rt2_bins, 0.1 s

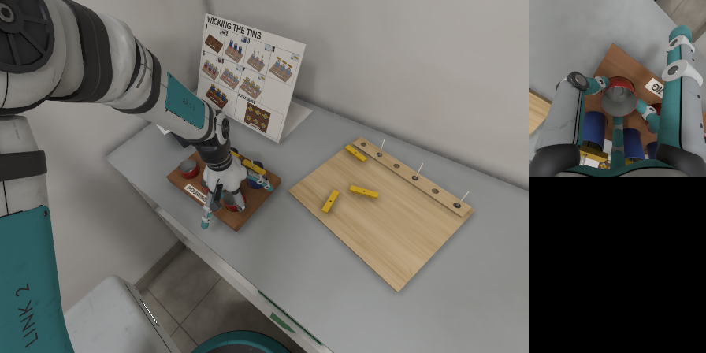R 446 293 52, 0 0 -100, 25 97 0, 51, tips 0 -34 147, 100 -33 140, 21 27 147, -19 26 147, -93 -31 143. Base. Camera 269 -102 672, 36 49 -80, 70 -71 -12

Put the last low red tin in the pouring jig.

0 128 128 128 128 128 128 171 128 128 128 128 128 128 128 128 128 128 128 128 128 128 128 128 128 128
